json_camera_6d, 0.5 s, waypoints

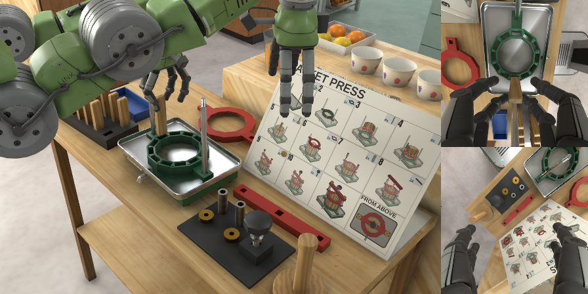R 121 -106 810, -1 81 58, -4 -58 81, 126, tips 18 -74 147, 18 74 147, -18 74 147, -18 -74 147. L -136 -117 1099, -1 82 57, -75 37 -54, 53, tips 18 34 147, 18 -34 147, -18 -17 150, -18 17 151. Base. Camera 728, 1 -81 -58
{"right": {"position": [0.121, -0.106, 0.810], "rotation": [-0.999, 0.019, -0.039, -0.043, -0.585, 0.810], "gripper": 0.126, "thumb": [0.018, -0.074, 0.147], "index": [0.018, 0.074, 0.147], "middle": [-0.018, 0.074, 0.147], "ring": [-0.018, -0.074, 0.147]}, "left": {"position": [-0.136, -0.117, 1.099], "rotation": [0.656, 0.436, -0.616, -0.755, 0.372, -0.541], "gripper": 0.053, "thumb": [0.018, 0.034, 0.147], "index": [0.018, -0.034, 0.147], "middle": [-0.018, -0.017, 0.150], "ring": [-0.018, 0.017, 0.151]}, "base": [0.000, 0.000, 0.000]}

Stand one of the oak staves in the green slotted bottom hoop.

{"right": {"position": [0.121, -0.106, 0.810], "rotation": [-0.999, 0.020, -0.039, -0.043, -0.586, 0.809], "gripper": 0.126, "thumb": [0.018, -0.074, 0.147], "index": [0.018, 0.074, 0.147], "middle": [-0.018, 0.074, 0.147], "ring": [-0.018, -0.074, 0.147]}, "left": {"position": [-0.136, -0.097, 1.115], "rotation": [0.649, 0.441, -0.619, -0.760, 0.377, -0.529], "gripper": 0.053, "thumb": [0.018, 0.034, 0.147], "index": [0.018, -0.035, 0.147], "middle": [-0.018, -0.004, 0.146], "ring": [-0.018, 0.005, 0.147]}, "base": [0.000, 0.000, 0.000]}
